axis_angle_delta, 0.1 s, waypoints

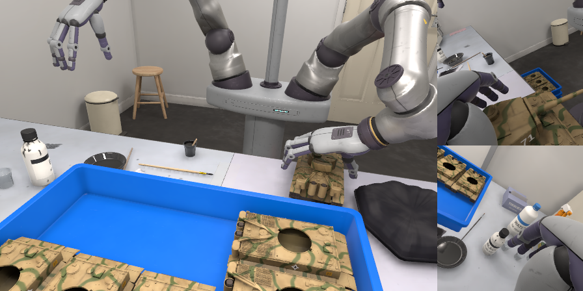R 570 -349 246, 0 0 -100, 100 -9 0, 106, tips 16 -12 136, 28 115 137, 6 116 138, -18 116 134. L 509 236 47, -31 -9 -95, -2 100 -9, 106, tips 16 24 128, 30 -128 129, 6 -129 129, -19 -128 126. Camera 1139 213 412, -82 -30 -48, -36 93 3

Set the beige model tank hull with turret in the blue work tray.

right position: 0.0 0.0 0.0
left position: 0.0 0.0 -1.4; rotation: 0.68 -0.11 0.72 1.2; thumb: 0.0 -0.6 0.2; index: 0.0 0.4 0.2; middle: 0.0 0.3 0.1; ring: 0.0 0.0 0.0
